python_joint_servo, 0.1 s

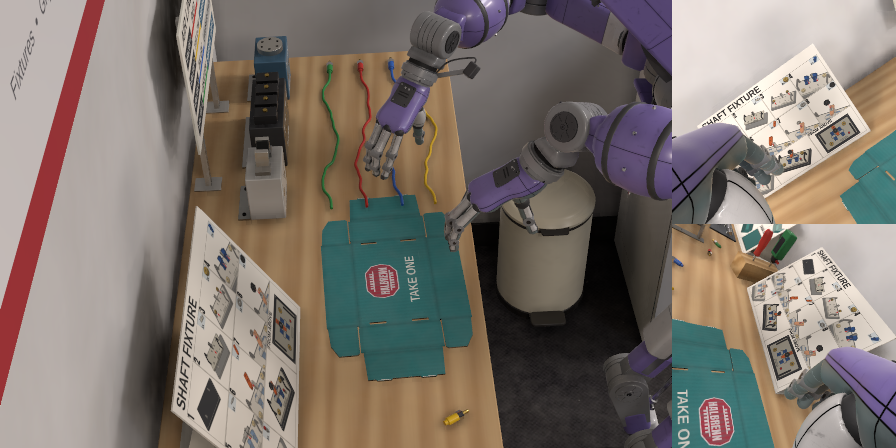R joints 118 55 -87 103 92 -56 -3, 541 -151 210, 8 -1 -100, 64 76 5, 96, tips 15 -12 123, 21 106 124, 4 106 125, -13 107 122. L joints 14 133 34 122 105 -58 57, 437 202 349, 0 0 -100, -100 0 0, 96, tips 15 12 123, 21 -106 124, 4 -106 125, -13 -107 122. Torso joints 458. Base. Camera 659 1388 1498, 0 -73 -68, -100 5 -6
right.servo_j([2.067, 0.965, -1.524, 1.798, 1.614, -0.986, -0.044])
right.gripper.move(0.096)
right.move_thumb(0.015, -0.012, 0.123)
right.move_index(0.021, 0.106, 0.124)
right.move_middle(0.004, 0.106, 0.125)
right.move_ring(-0.013, 0.107, 0.122)
left.servo_j([0.236, 2.323, 0.585, 2.138, 1.835, -1.015, 0.990])
left.gripper.move(0.096)
left.move_thumb(0.015, 0.012, 0.123)
left.move_index(0.021, -0.106, 0.124)
left.move_middle(0.004, -0.106, 0.125)
left.move_ring(-0.013, -0.107, 0.122)
torso.move(0.458)
base.move(0.000, 0.000, 0.000)

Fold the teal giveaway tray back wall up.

right.servo_j([2.062, 0.961, -1.526, 1.782, 1.653, -1.025, -0.022])
